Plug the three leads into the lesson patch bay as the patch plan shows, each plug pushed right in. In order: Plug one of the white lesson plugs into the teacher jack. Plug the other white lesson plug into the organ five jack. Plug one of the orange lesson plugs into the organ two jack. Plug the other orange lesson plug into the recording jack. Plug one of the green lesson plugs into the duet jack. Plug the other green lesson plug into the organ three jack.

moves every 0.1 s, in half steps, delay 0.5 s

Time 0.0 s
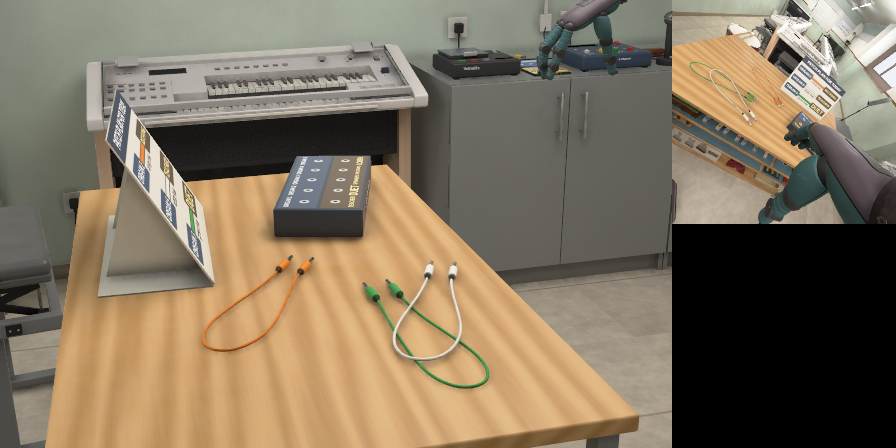C519 R605573651500600500402500483096t515488623i521606624m504606625r487607622l472604602e664478591

hold
Rm500498500
Ri498500500m500481499r500489501l500498501
Ri496500500m500456485r500458494l502476507
Ri495500500m502446462r502437467l506446496
Rm502461457r503451448l507440468
Ri498500500m502484471l505464455
Rl501490466
Rm500499494l500501485
Rm500500495r500500498l501500496
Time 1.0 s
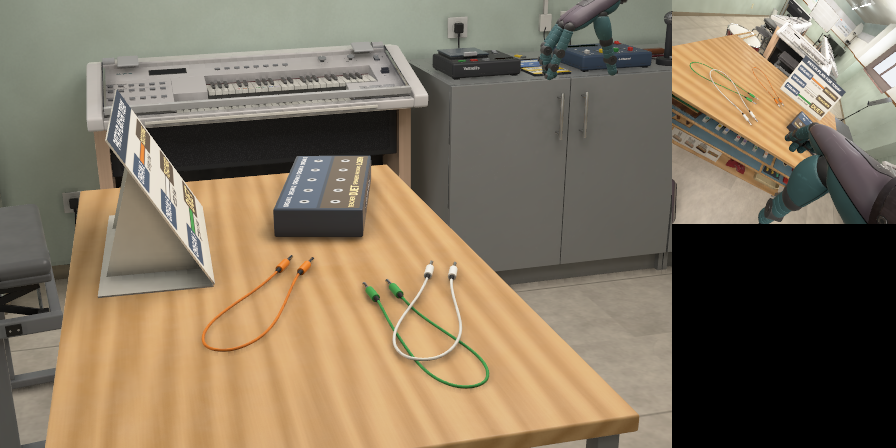C519 R605573651500600500402500483085t515488623i518605624m504570616r487575619l473587608e664478591

Rr500501496l500501497 B503497500
Rr500501496l500500499 B510489502
R499500502l500501499 B519477504
B528466505
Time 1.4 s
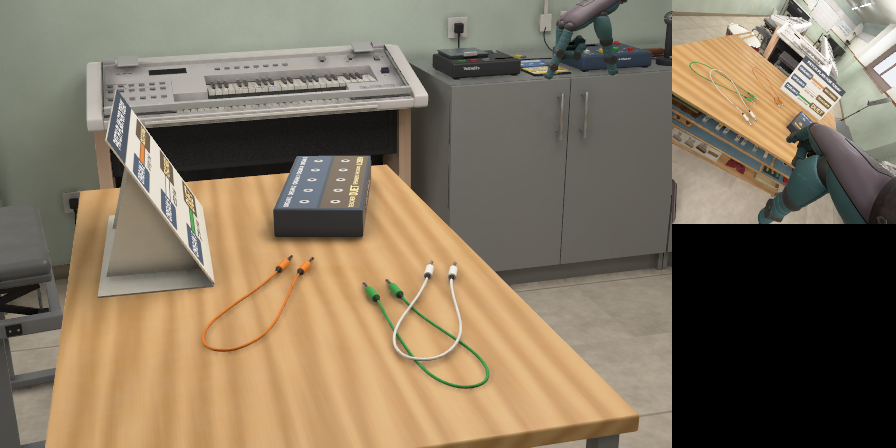C519 R605573651500600500402500483072t515488623i515605624m506543579r490539571l479538564e664478591

B534458506
B538454507
B539453507
B538455506
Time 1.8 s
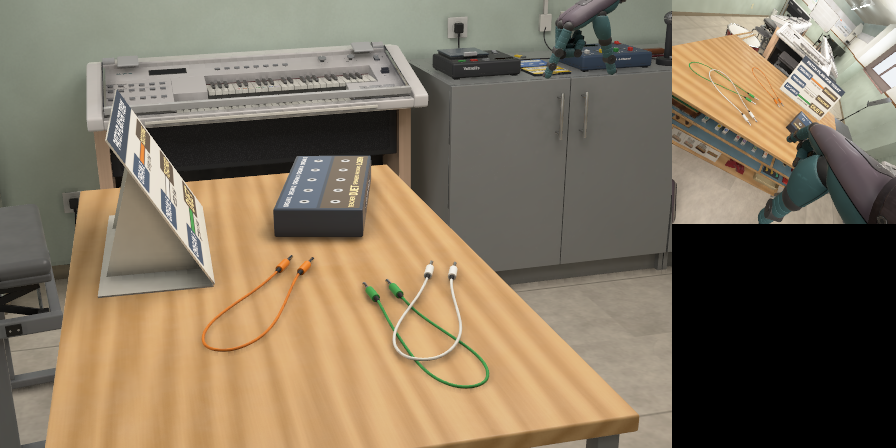C519 R602573652500600500402500482072t515488623i515606624m506544574r490540567l479539560e660478595

B534460506
B527468505
B518478504
B509490502
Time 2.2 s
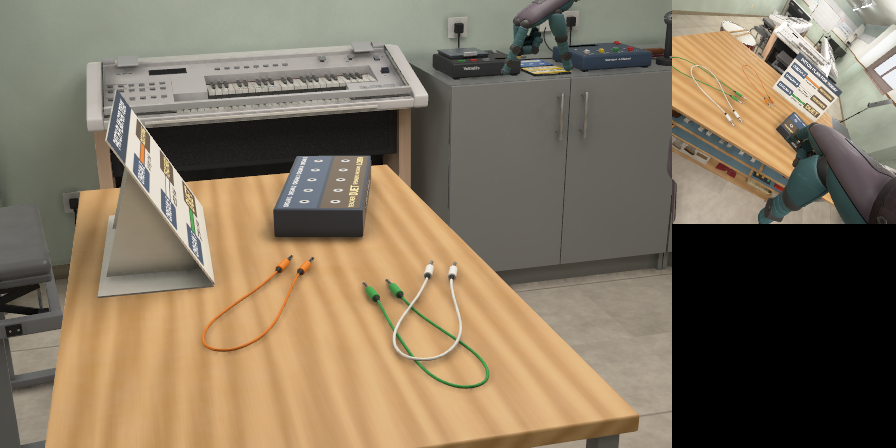C519 R583573667500600500402500481072t515488623i515606624m506544574r490540566l479539560e641478610

hold
hold
hold
hold
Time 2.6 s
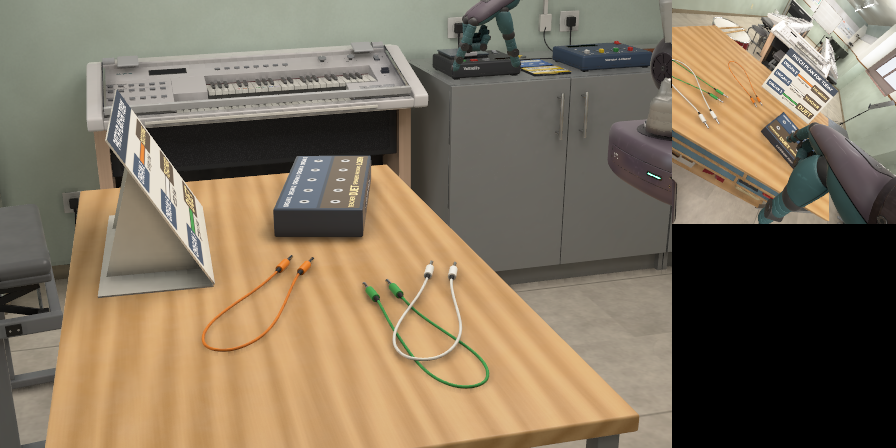C519 R564574679500600500402500479072t515488623i515606624m506544574r490540566l479539560e626478622

hold
hold
hold
R493512490500504500500t500502501i500498501
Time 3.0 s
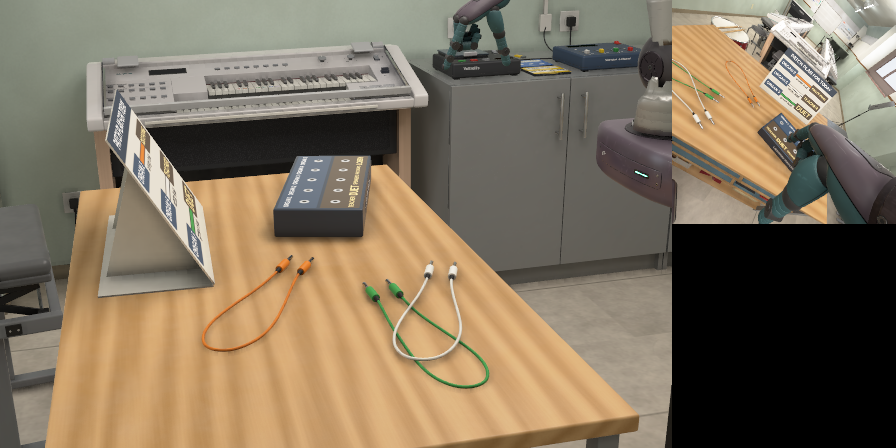C519 R564573679500600500402500479072t515488623i515606624m506544574r490540566l479539560e625478622

R482524480503508500500t500512502i500489502
R467544464503514500500t500512501i500488501
R456558451506518499500t500512501i500490500
R445576436507522497500t500507500i500494499
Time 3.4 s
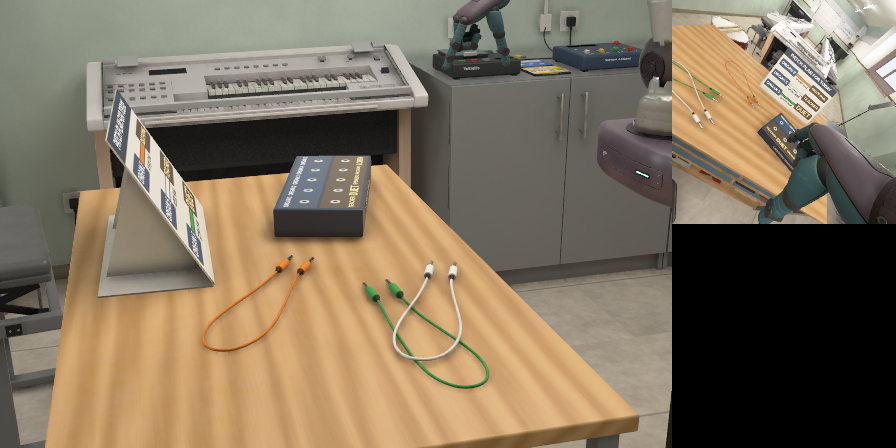C519 R563573679500600500402500479072t515488623i515606624m506544574r490540566l479539560e625478622

R440588422511526495500i500491499
R437594410516526492500t500503498i500489500
R441592408519524491500t500509500i500489500
R453576419520520492500t500511500i500488500
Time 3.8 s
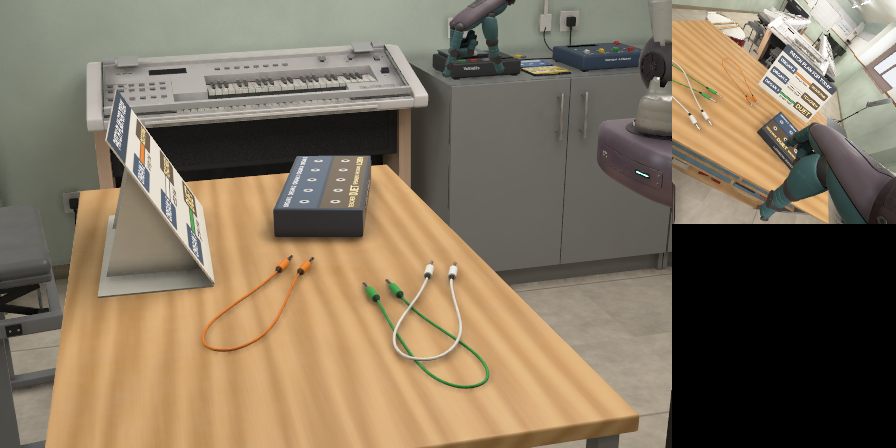C519 R560578676500600501401501484055t515498625i515593627m506544574r490540566l479539560e625478621

R467558437519514494500t500511500i500488500
R476544448516510495500t500509500i500494500
R480538453514508495500t500509500i500495500
R478538452515508496500t500502500i500498500
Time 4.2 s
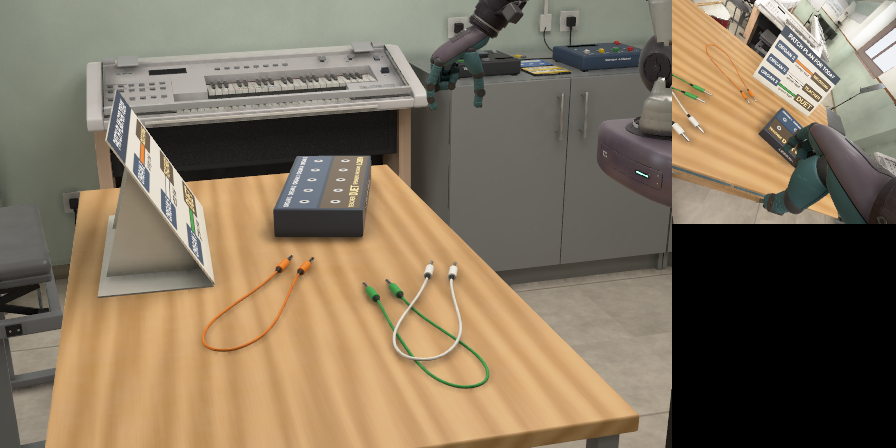C519 R549593663505600507400505499042t515505624i515581626m506544574r490540566l479539560e620478622

R479538450518506496500t500503499i500492498m500500499r500500499l500500499
R482538447521506495500t500502500i500498500m500500501r499500500l500499500e436516434
R483536445522506494500t500508499i500494499m500500499r500500499l500500499e439518438
R483540441524506495500t500503500i500503500m500500501r500500501l500500501e439524441
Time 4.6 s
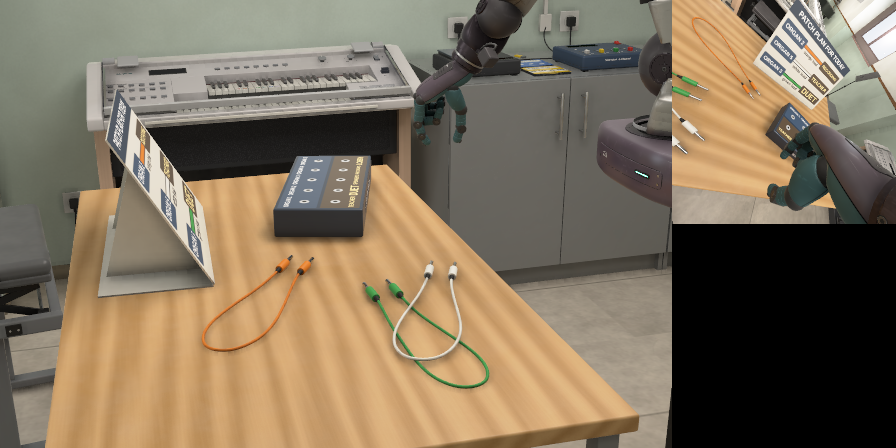C519 R543604652510598517401509508023t515519625i515570626m506543574r490540566l479539560e612480621

R482552423534504495500t500502500e421538428
R481566397548504495500i499504501e401560401
R484574385556502498500
R491576387558500502500l500500499
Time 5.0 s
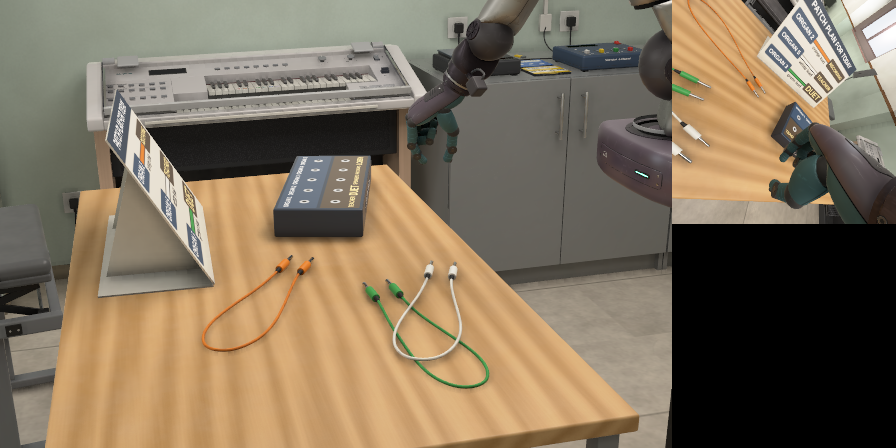C519 R540611644514595527401510513016t515523624i516565625m506543574r490540566l479539559e601482611

R498574407551498505500r500500499
R502572430541498508500
R503566458525498506500
R502560480514498505500
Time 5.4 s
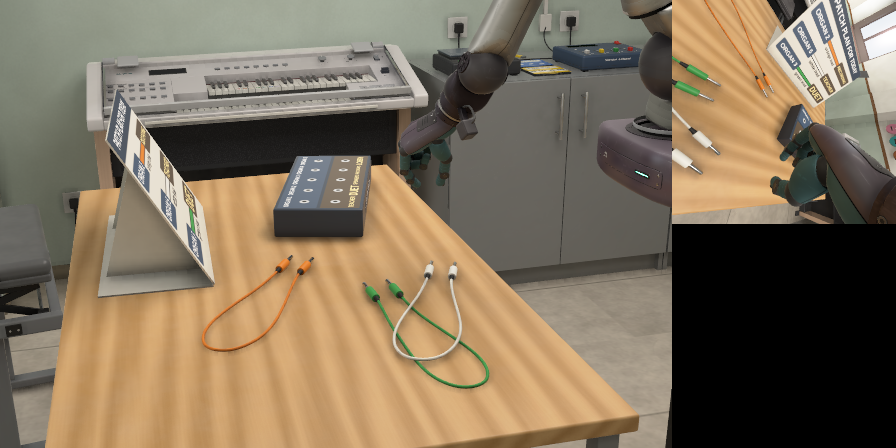C519 R536620630518587546402510519014t515526624i515567625m506543575r490540567l478539560e585491596

R501548496
R500538500
R499526502
R502516501
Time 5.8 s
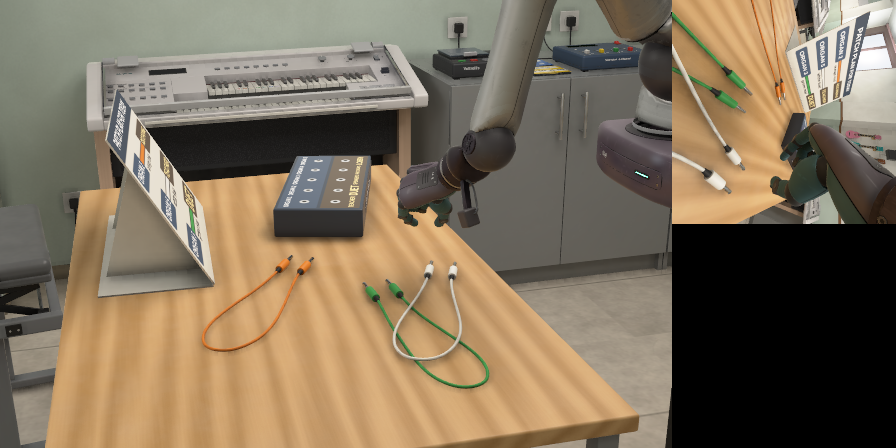C519 R535632615515571569402502520014t515526624i515568626m506543575r490540566l478539559e572508577

hold
hold
hold
hold
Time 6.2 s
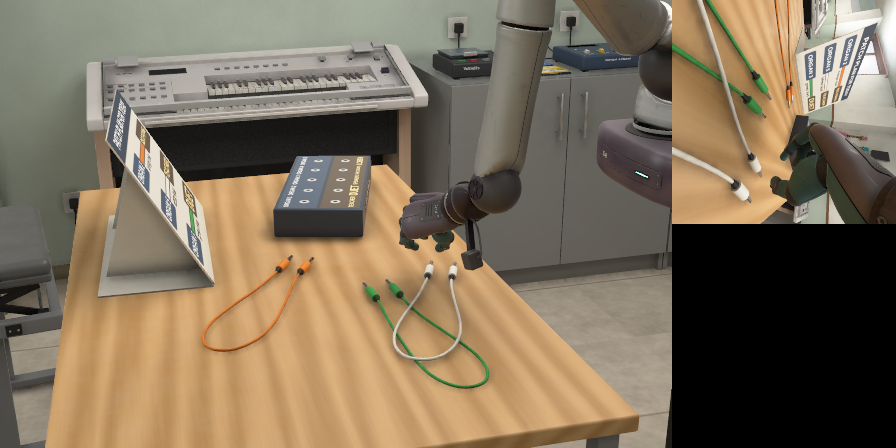C519 R535640614514568572402500520014t515526624i515568626m506543575r490540566l478539559e568516573

hold
hold
R502498504
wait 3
Rt500503500i500497500
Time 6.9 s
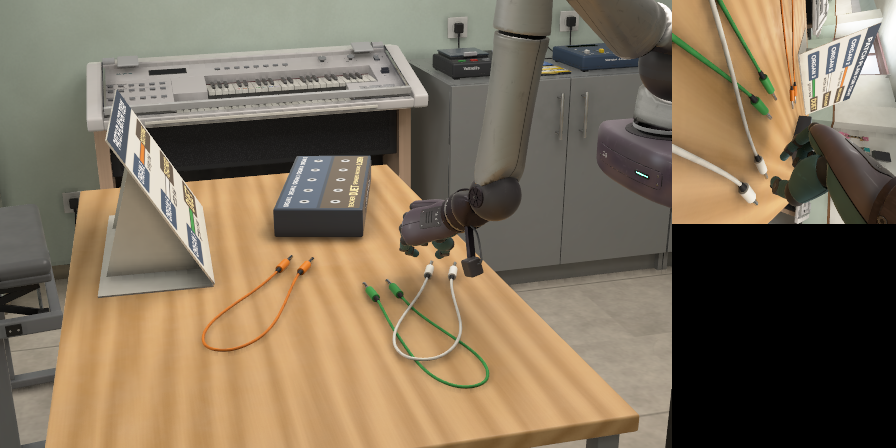C519 R535642614514568572402500519014t515526624i515568626m506543575r490540566l478539559e568517572

R502504501500498500500t500504499i501494498m500500499
R503508500500496500500t500502500i500497500
R504512501500494500500t500504499i500495499
R504512501498492499500t500509498i501490498m500500497r500500498l501500498
R503514502498492499500t500499500i500502500m500500501r500500501l501500500
R503514502500492500500r500500501
R503514502500492500500
R503512502t500498501
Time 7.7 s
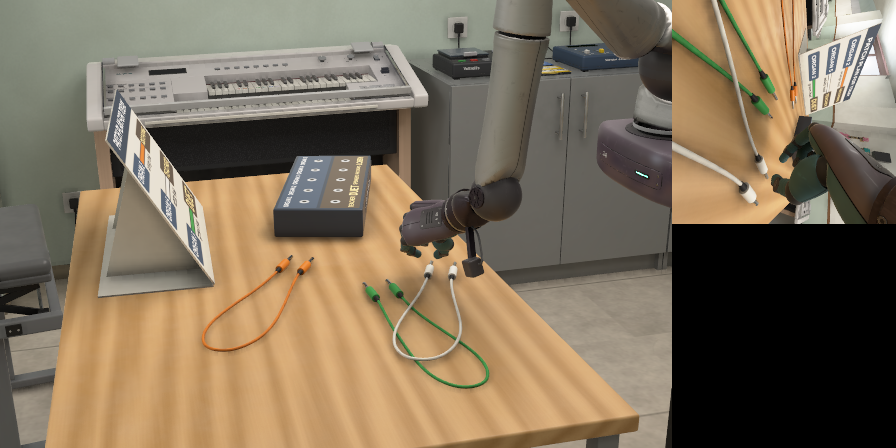C519 R535643614513568572402500518009t515529624i515564625m506543574r490540566l478539559e567518572

R503512502
R503514502500498500500
R502514501
R502512501
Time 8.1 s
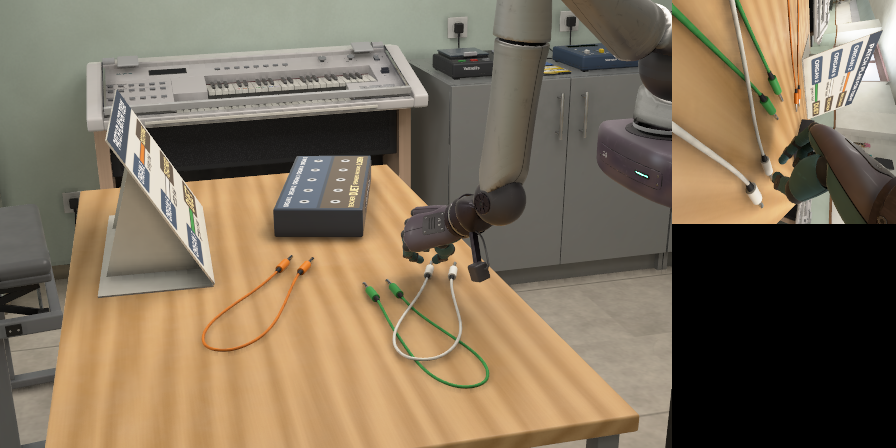C519 R536645614510568572401500513008t515530624i516564625m506543574r490540566l479539559e566520571

R500510503
R500508503
R500508503
R502506501
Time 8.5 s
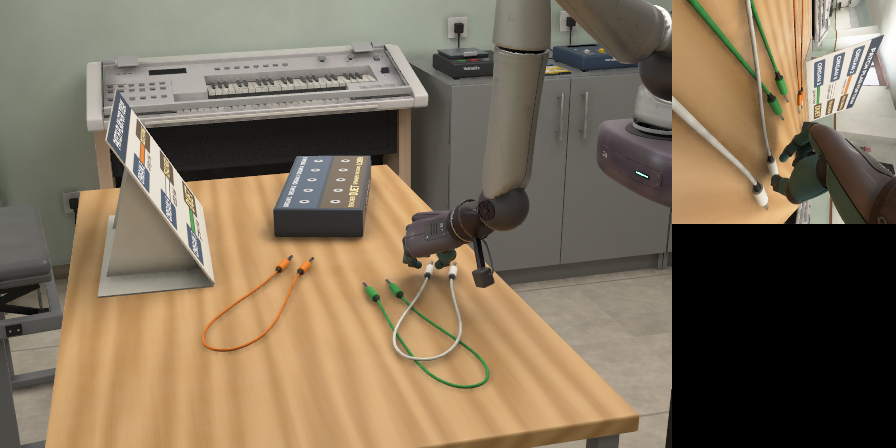C519 R536648614509568573401500511010t515529624i515565625m506543575r490540566l479539559e565523570

R502500501
hold
hold
hold
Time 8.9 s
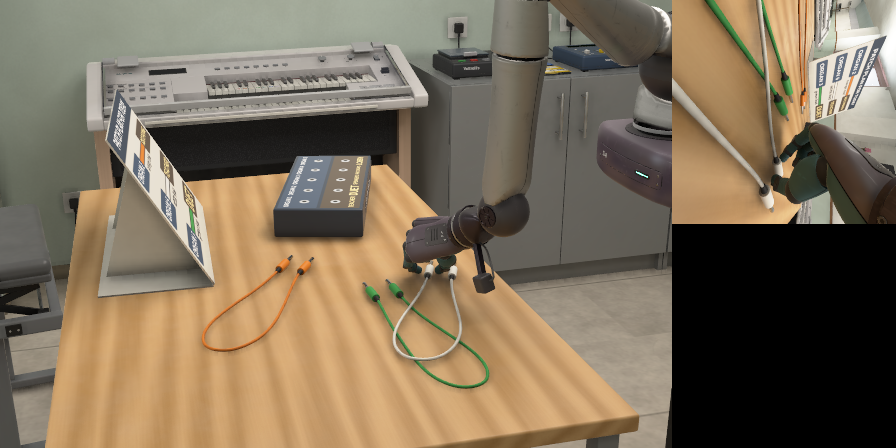C519 R536650614508568573401501511010t515529624i515565625m506543575r490540566l479539559e565524569

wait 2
Rt501502500
Rt500506500i500496500
hold
Rt500505500i500495500
Rt501505500i501495500
Rt501505500i501494500
Rt500502499i500497499
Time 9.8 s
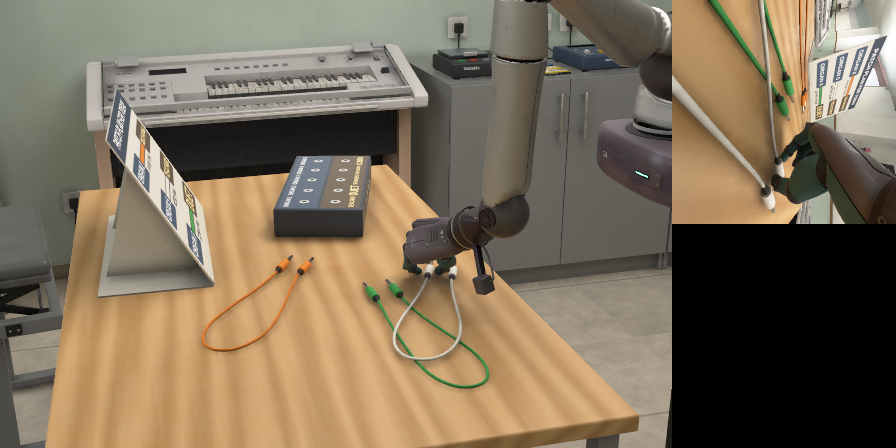C519 R536650614508568573401500511009t515530624i515565625m506543575r490540566l479539559e565524569

R503500502t502515494i503484494m500500498r500501498l500500499
Rt503528487i505472486m500500497r500500497l500500497
Rt504535482i507465481m500500497r500500497
Rt504533483m500500497r500500497l501500497
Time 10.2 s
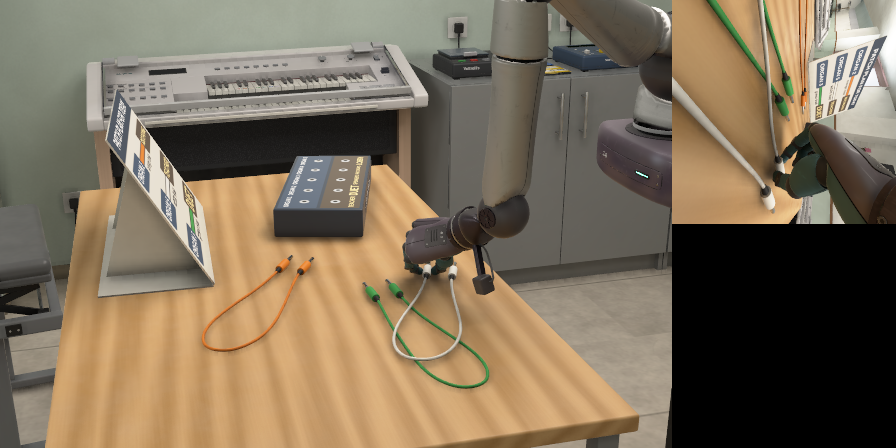C519 R536650613508568573401500511002t515535625i515562626m506543575r490540566l479539559e565524569

R502500501t505533483m500500497r500500497
R502498501m500500497r500500497l501501498
R500486503m500500497r500500497l500500498
R502468504499500502500t505526488i505473487m500500497l500500498
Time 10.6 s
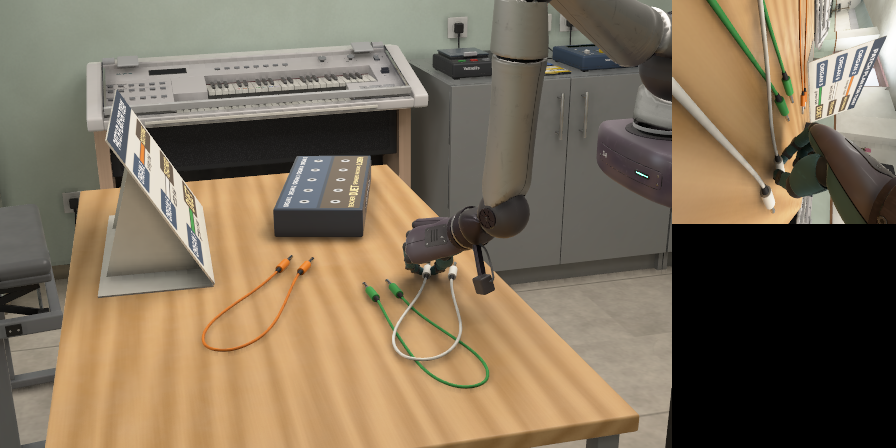C519 R536649614508568573401500511000t515538624i517560625m506544572r490540564l479539557e565524569

R495450511497508508500t504518493i503481492m500500497r500501497l500500498
R489436522494518515500t503515495i502484494m500500497l500501498
R478434534492532524500i503484494m500500497
R470440545489542532500r499501499l500501499
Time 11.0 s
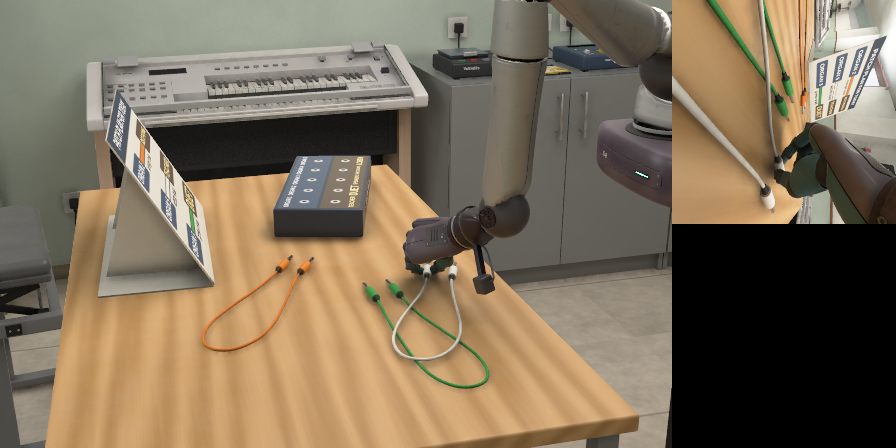C519 R536649613508568573401500511000t514538624i516560625m506544569r490540560l479540554e565524569

R466450550487548538500m500501498l500501499
R464456553487552542500
R463462555488552543500t502517494r500502499l500501500
R465466556488552543500
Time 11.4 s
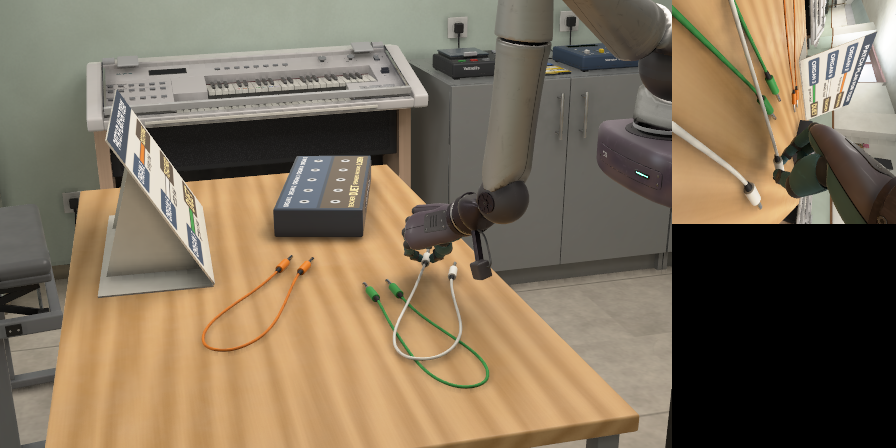C519 R535641615509570571402495517000t515536624i516559625m507544565r490541557l479540552e568515573

R466468554488550543500
R466470554488550543500
R466470554490550545500
R467472555490550545500
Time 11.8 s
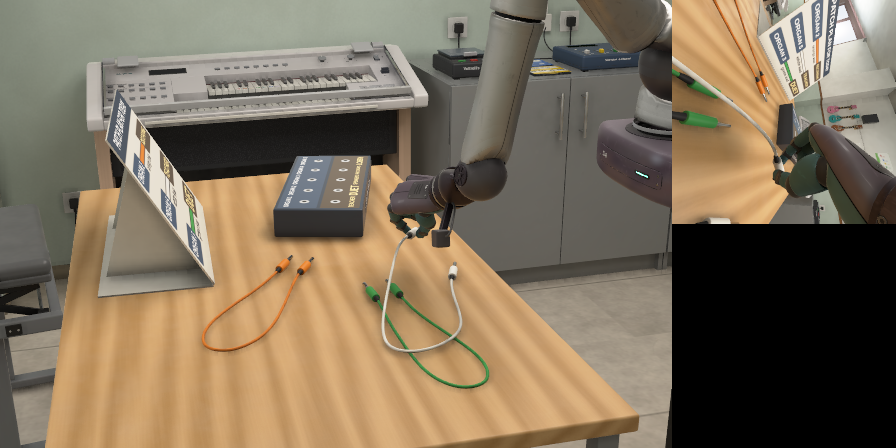C519 R529633623511577562414477545001t515536624i516559625m507545563r490542556l478541551e569511579

R468472554490550545500
R468474554490550545500
R470474555492550546500
R470476555492550546500
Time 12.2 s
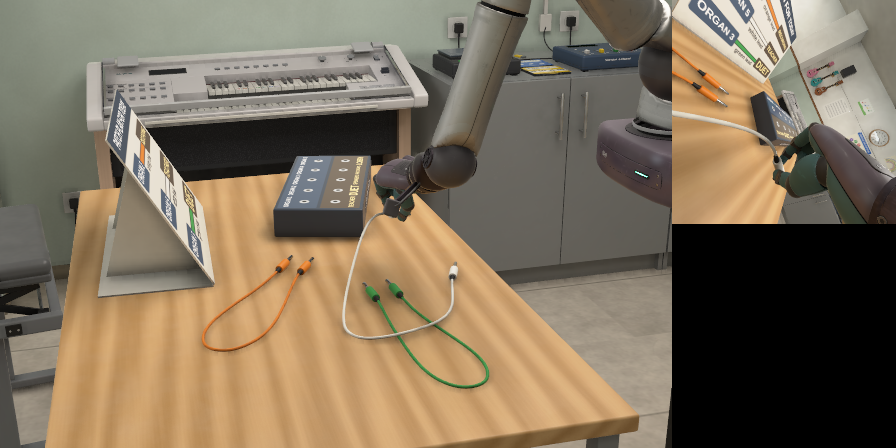C519 R522628632508584553440461570001t515536624i516559625m507545563r490543556l478542551e567511584

R471476553492550546500
R471476553492550546500
R471476553492550546500
R471476553492550546500
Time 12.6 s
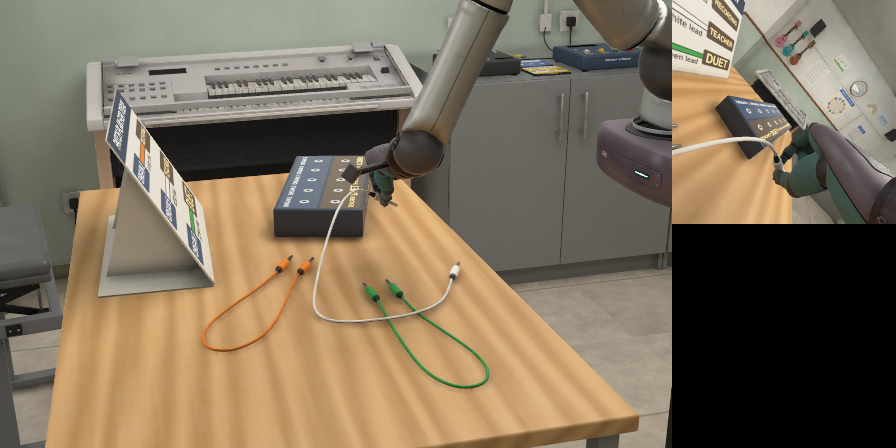C519 R516623641500588547475454586001t515536624i516559625m507545563r490543556l478542551e565511589

R472476552492550546500
R472478552492550546500e488510531
R472480549492550546500e486514529
R472484549490550545500e487514532
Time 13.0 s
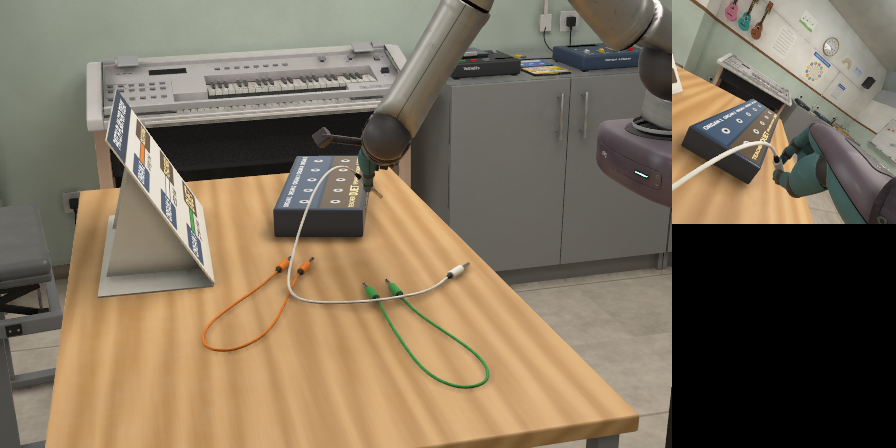C519 R510619650489589544514457589001t515536624i516559625m507545563r490543556l478542551e562512594

R475488548491548543500
R476492547491546540500
R479500542493540537500
R483510534492536531500
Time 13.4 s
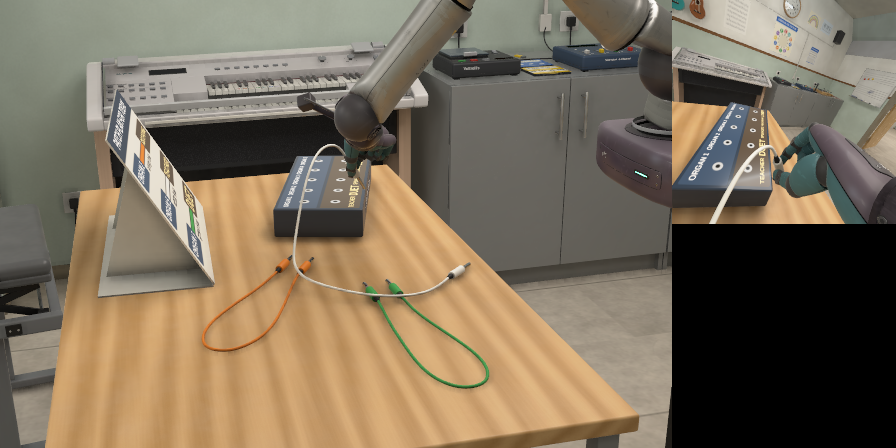C519 R505615659478587545551471581001t515536624i516559625m507545563r490543556l478542551e560514600

R487524525495526524500
R491536516497518515500
R497542508
R499538504
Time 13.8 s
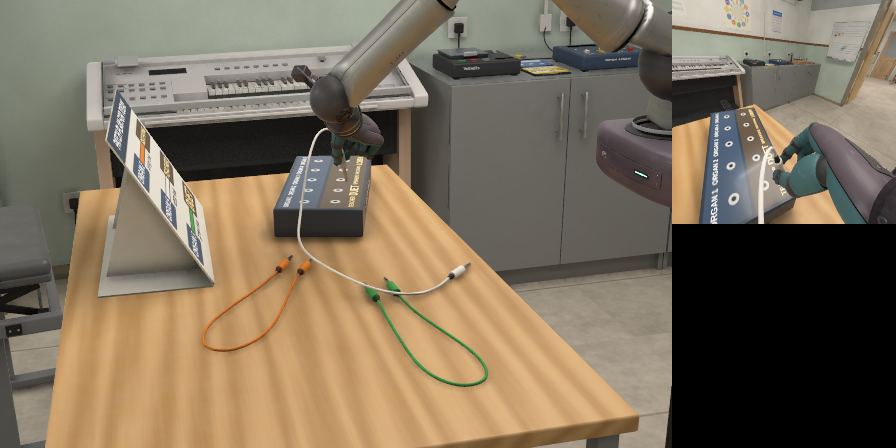C519 R500613667470582548577491563001t515536624i516559625m507545563r490543556l478542551e558517606

R502526501499500502500
R503516500
R503508500
hold
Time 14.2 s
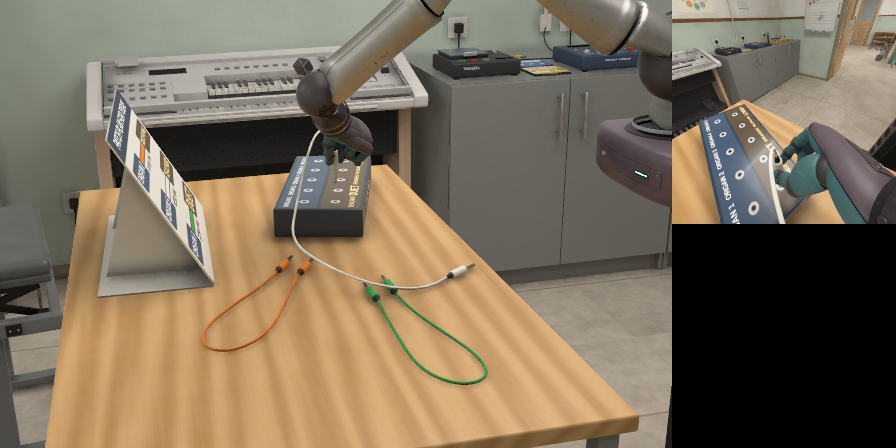C519 R497618671467580551586503551001t515536624i516559625m507545563r490543556l478542551e555522610

hold
hold
hold
R501500498502500497500
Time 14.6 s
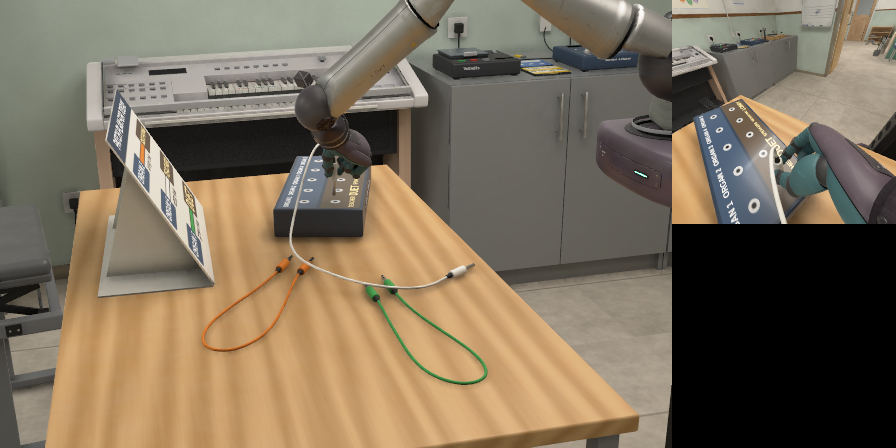C519 R497623672467580550586504550001t515536624i516559625m507545563r490543556l478542551e554524610

R502502497505502494500
R502502497507502490500
R502502497507500490500
R504502498507500490500
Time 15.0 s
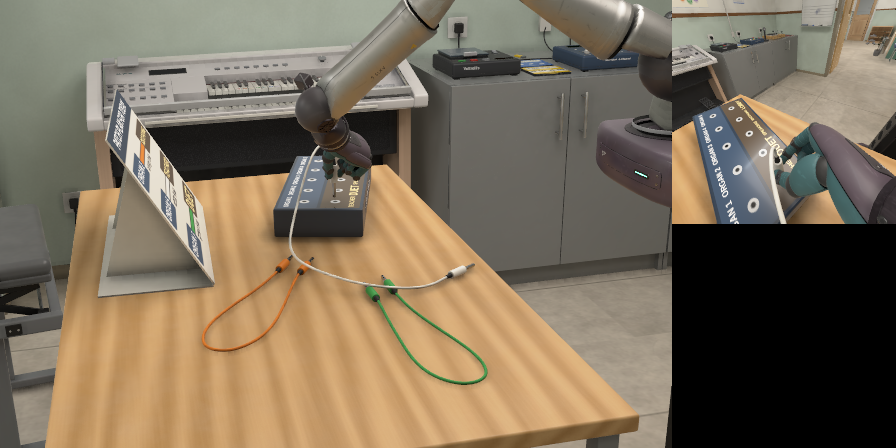C519 R497623672467580550586504550001t515536624i516559625m507545563r490543556l478542551e554524610

R504502498506500492500
R503506500
R502508501
R502512501
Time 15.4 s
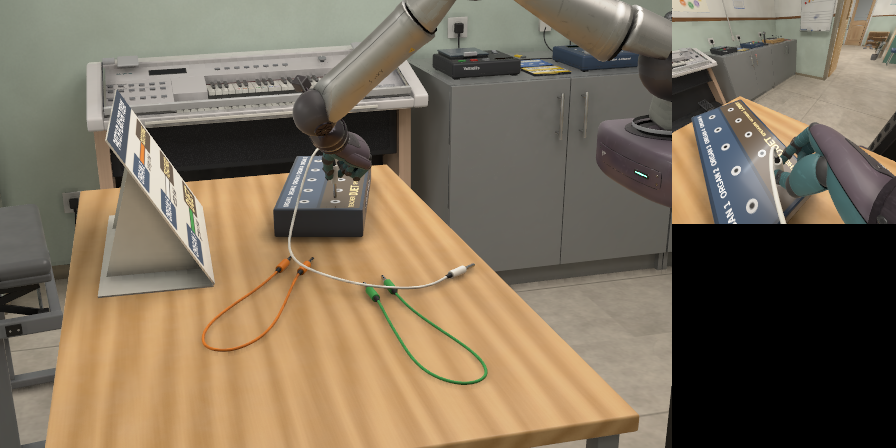C519 R497623671470579553587500550001t515536624i516559625m507545563r490543556l478542551e552527609

R502512501
R503514500
R503514500500500500500t503519493i502483494
R503498500t503524489i503478491
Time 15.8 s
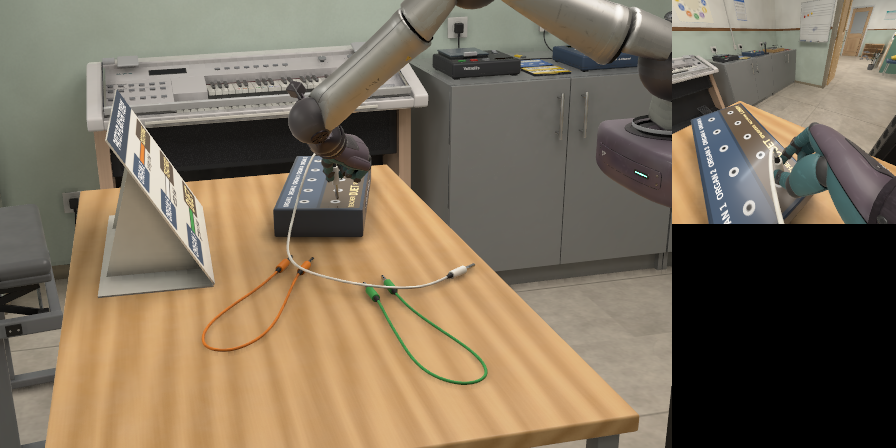C519 R497624671474579555587494550001t515536624i516559625m507545563r490543556l478542551e551529609

hold
Rt501523490
hold
hold
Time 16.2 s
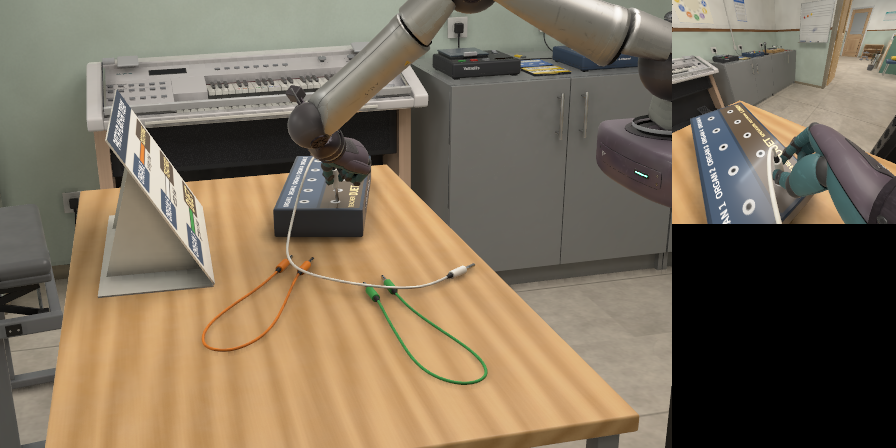C519 R497626671473579556587494550001t517536624i516559625m507545563r490543556l478542551e551530609

hold
Rt500515494i503484494
Rt499515494
R503496500
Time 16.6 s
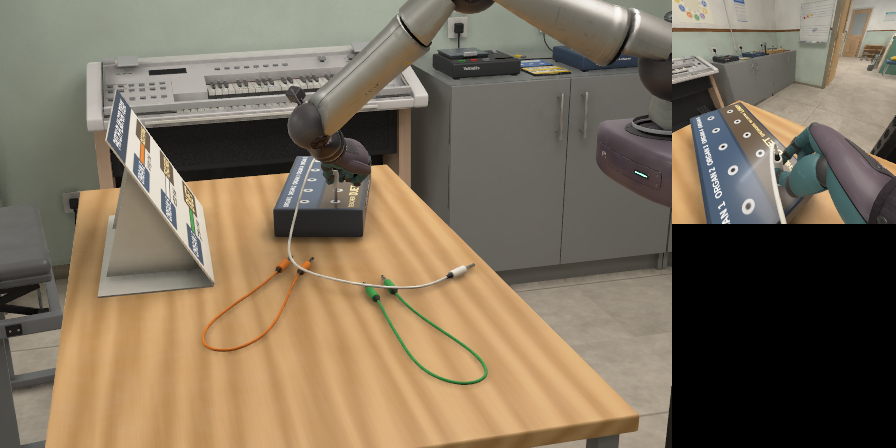C519 R497626671474579556587494550000t517538624i516560625m507545563r490543556l478542551e551530609

R503492500
R503488500502500501500
R500490500506500502500
R500496500508498503500
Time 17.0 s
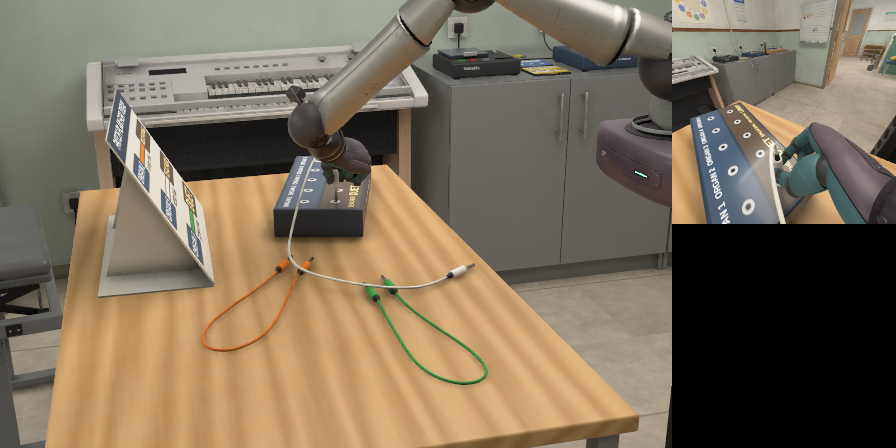C519 R497626671474579555587494550000t517537624i516560625m507545563r490543556l478542551e551530609

R500500497510498503500
R501502498510498503500
R501504498
R503508500
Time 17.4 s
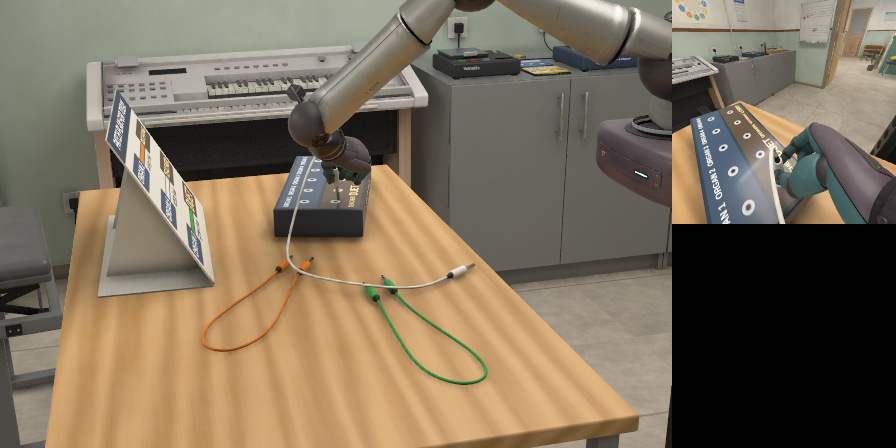C519 R497624671473579556587494550000t515537624i517560625m507545563r490543556l478542551e551529608

R502510501t503516494
R502512501
R502514501
R502498501t502517494i502483494
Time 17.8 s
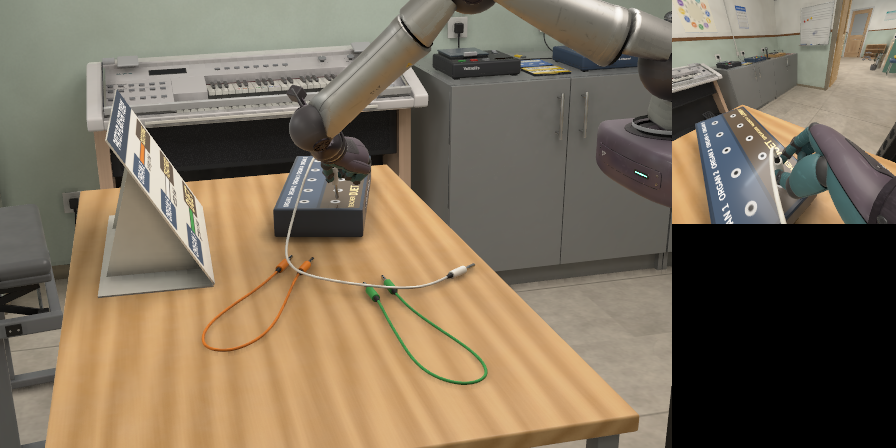C519 R497624671472575560586492550000t515537624i517560625m507545563r490543556l478542551e551531606

R503498500t502521492i503479492
Ri503479491
hold
Rt504520492i499478490
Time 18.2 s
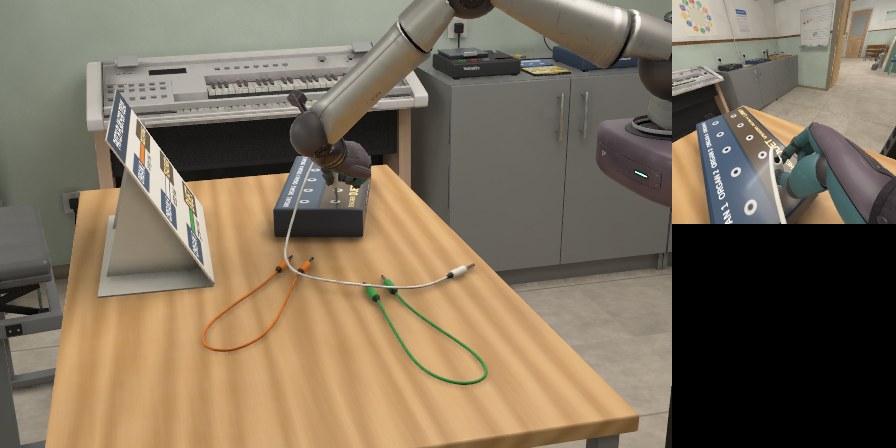C519 R497626671472574561586492550000t516537624i517560625m507545563r490543556l478542551e550532606

hold
Rt508520492i501480491
Rt509518494i503485495
Rt508517494
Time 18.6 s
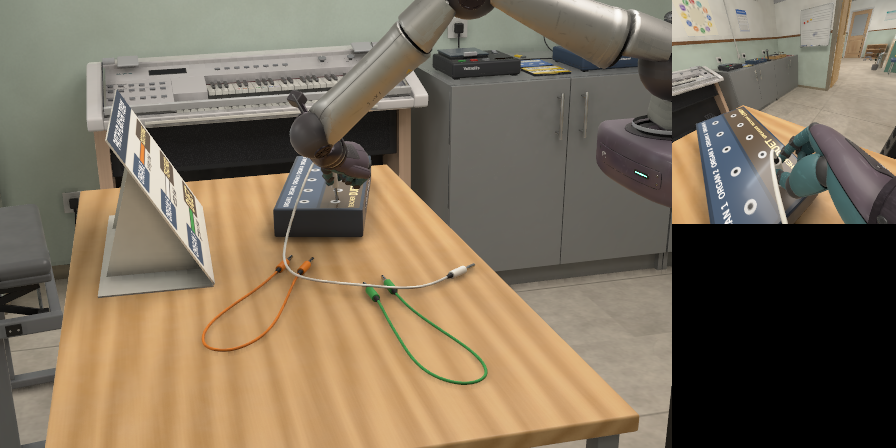C519 R497626671472574561586492550000t514538623i521559626m507545563r490543556l478542551e550532606

Ri502484494
Rt504516494
Rt504518493i502482493
Rt504522491i504480492
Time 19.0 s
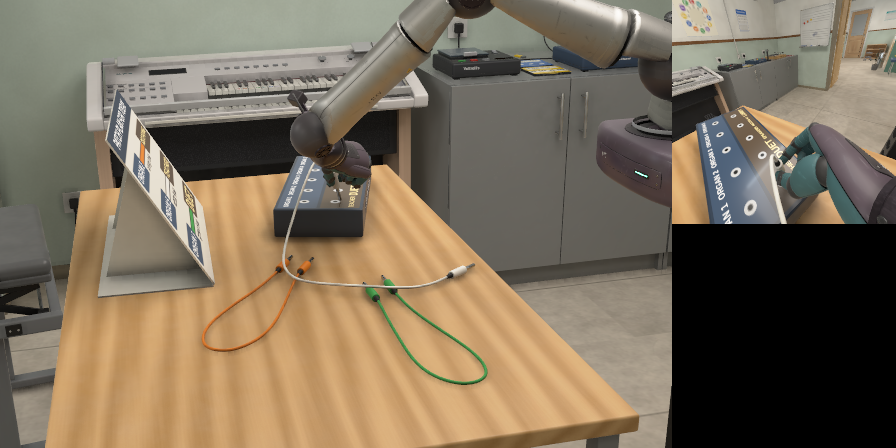C519 R497626671472574561586492550000t513537624i516559625m507545562r490543556l478542551e550532606

Rt503516494i503485495
R502498501t502516494
R502494501i501484494
R502490501
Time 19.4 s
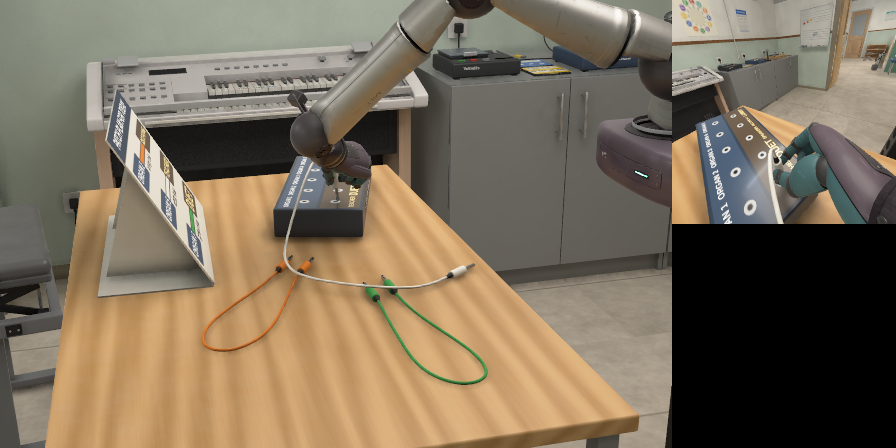C519 R497626671472574561586492550000t517537624i516559625m507545562r490543556l478542551e550532606

R502486501
R503488502496500505500
R504490501493500510500
R504494501491500513500
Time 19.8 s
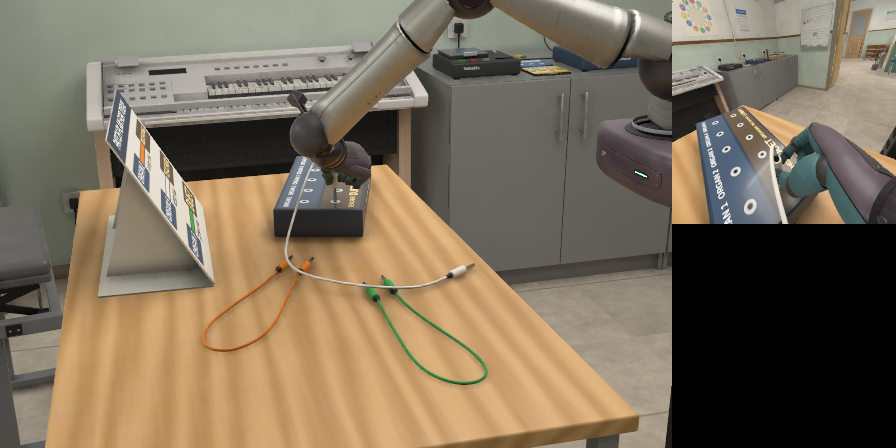C519 R497626671472574561586492550000t517537624i517560626m507545562r490543556l478542551e550532606

R503496502489500515500
R503498502489500515500
R503498502491500513500
R503496502491500513500
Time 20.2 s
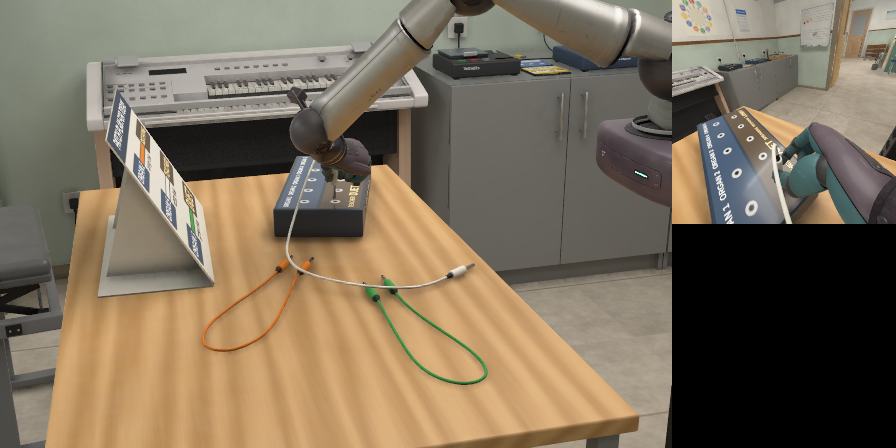C519 R497624671471575560586494550000t517537624i516560625m507545562r490543556l478542551e551529607

R503496502491500513500t501516494
R503496502489500515500
R503498502489500515500
R504498501489500515500
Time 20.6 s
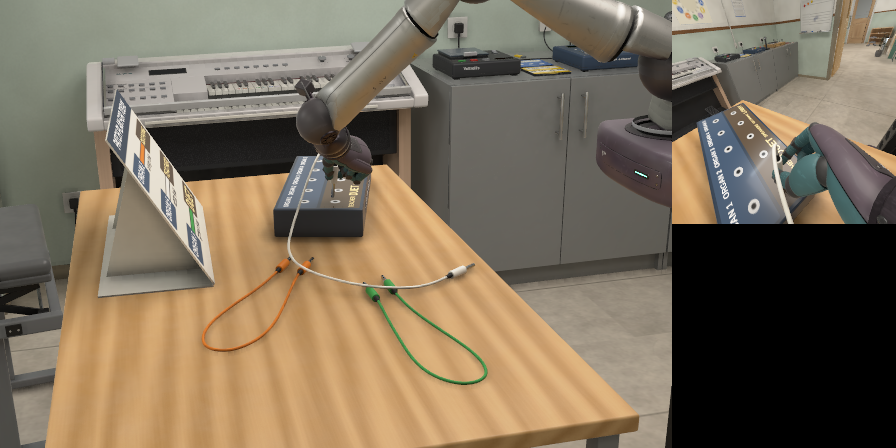C519 R497624671464575555586504550000t517537624i516560625m507545562r490543556l478542551e553525608

R504498501491500513500
R504502501t500515494
R502506501
R502510501
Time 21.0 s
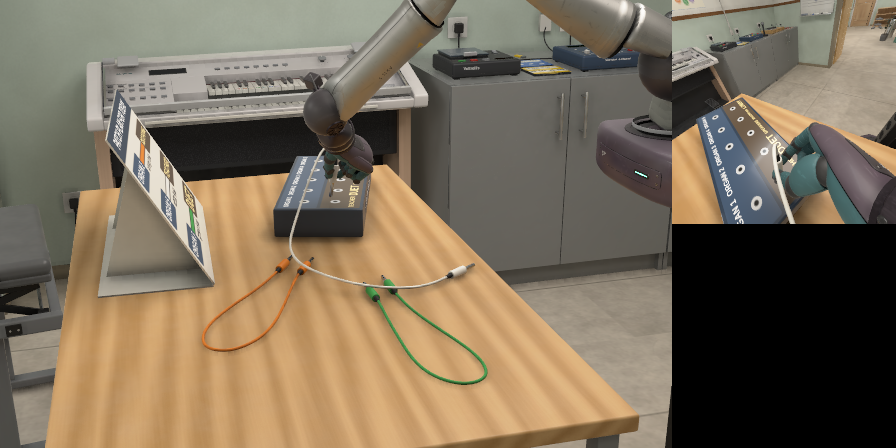C519 R497623671458575551586514550000t517537624i516560625m507545562r490543556l478542551e555521610

R502512501
R502512501
R502512501
R502508501
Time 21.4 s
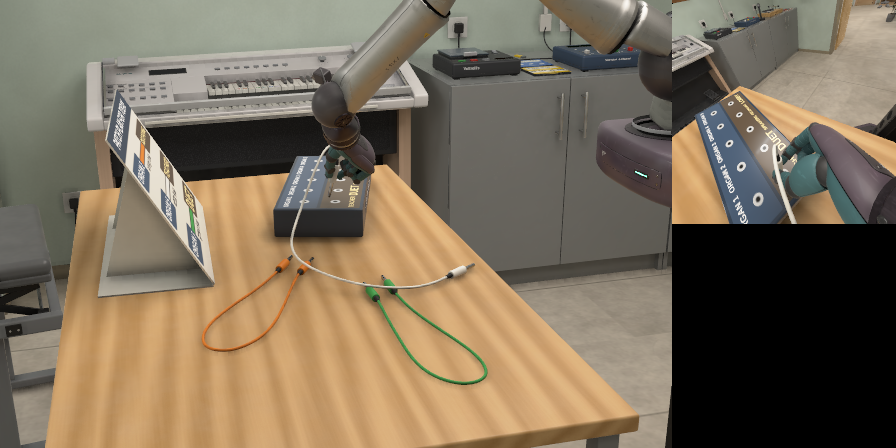C519 R497624671453575548584522549000t516537624i516560625m507545562r490543556l478542551e557519611

R503498500t501518494i503481493
Rt501521492i504478491
hold
hold
